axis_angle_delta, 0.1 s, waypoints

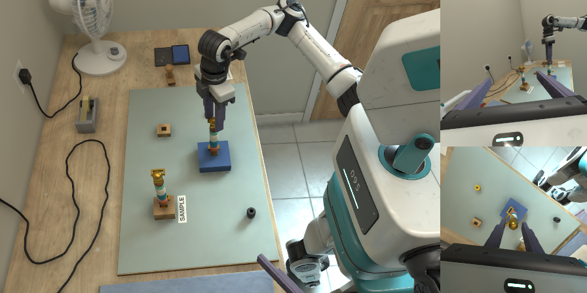R 421 -308 209, 0 0 -100, -42 91 0, 46. L 424 175 293, 56 -83 -7, -83 -55 -6, 128. Base. Camera 488 386 1015, -7 -60 -80, -99 11 1

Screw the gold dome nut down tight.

right position: 0.0 0.0 0.0; rotation: -0.04 -0.10 -0.99 0.3; gripper: 0.6
left position: 0.0 0.0 0.0
base: 0.0 0.0 0.0
